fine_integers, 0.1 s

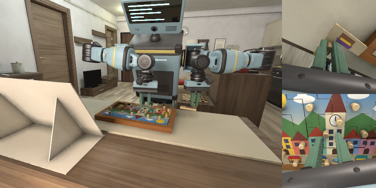R 445 20 69, 1 -1 -100, 17 -99 1, 24. L 347 255 71, 0 0 -100, 27 -96 0, 11. Base. Camera 1049 166 296, -93 -26 -26, -27 96 2
44473,1960,6902,31211,2622,86,2373,34665,25549,7087,31114,4319,69,1072,0,0,0

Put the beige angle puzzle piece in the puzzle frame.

44004,-843,7603,31213,2622,57,3373,35013,22267,8787,31404,495,68,0,-7,-13,0
